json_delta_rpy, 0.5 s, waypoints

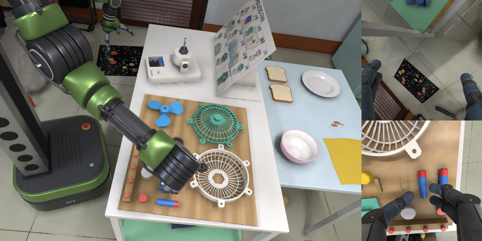R 413 -592 870, 0 1 -100, -38 -92 -1, 24, tips 0 -21 145, 12 20 146, -12 20 146. L 420 306 720, 37 11 -92, -89 -25 -39, 126, tips 0 75 145, 12 -74 147, -12 -74 147. Base. Camera 258 -885 1578, 28 55 -79, 94 -32 11

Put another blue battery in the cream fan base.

{"right": {"position": {"x": -0.6, "y": -1.1, "z": -44.6}, "rotation": {"roll": -0.7, "pitch": 0.0, "yaw": -0.7}, "thumb": {"thumb_x": 0.0, "thumb_y": -0.1, "thumb_z": 0.0}, "index": {"index_x": 0.0, "index_y": 0.1, "index_z": 0.0}, "middle": {"middle_x": 0.0, "middle_y": 0.1, "middle_z": -0.1}}, "left": {"position": {"x": -0.1, "y": 0.1, "z": -0.1}, "rotation": {"roll": 0.1, "pitch": 0.0, "yaw": 0.0}, "index": {"index_x": 0.0, "index_y": -0.1, "index_z": 0.0}, "middle": {"middle_x": 0.0, "middle_y": -0.1, "middle_z": 0.0}}, "base": {"forward": 0.0, "left": -0.1, "turn_left": 0.0}}
